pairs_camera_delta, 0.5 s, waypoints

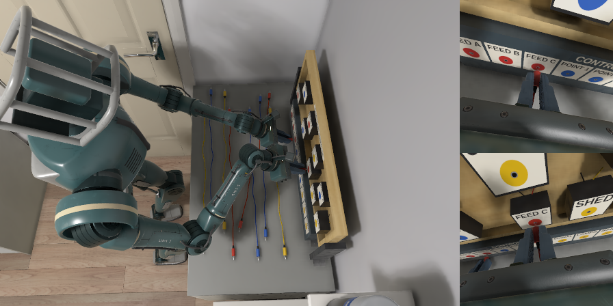R 233 52 1075, 81 21 54, 5 91 -42, 11. L 219 -55 1249, 81 23 54, 2 90 -43, 11. Base. Camera 1173, -3 -43 -90

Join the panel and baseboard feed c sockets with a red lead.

R: position x=+10 y=+0 z=-1 rotation rx=+0.0 ry=+0.2 rz=+0.0 grip=-11 | L: position x=+9 y=-1 z=-1 rotation rx=+0.0 ry=+0.1 rz=+0.0 grip=-10 | base forward=+0 left=+0 turn_left=+0.0
